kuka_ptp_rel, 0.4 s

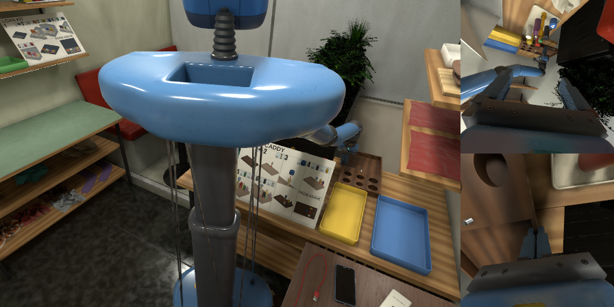R joints 38 50 34 0 -83 -21, 566 -595 27, 1 0 -100, 30 96 0, 7. L joints -14 31 109 60 -107 -41, 512 -88 336, -3 -85 -53, 100 -4 0, 94. Torso joints 745. Base. Camera -763 -139 915, 82 12 -56, 16 -99 2

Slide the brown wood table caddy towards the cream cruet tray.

R: PTP_REL {A1 -0.28, A2 -0.07, A3 0.13, A4 0.03, A5 0.00, A6 1.36}
R: GRIP(0.1)
L: PTP_REL {A1 -0.06, A2 0.03, A3 -0.04, A4 -0.06, A5 0.02, A6 0.01}
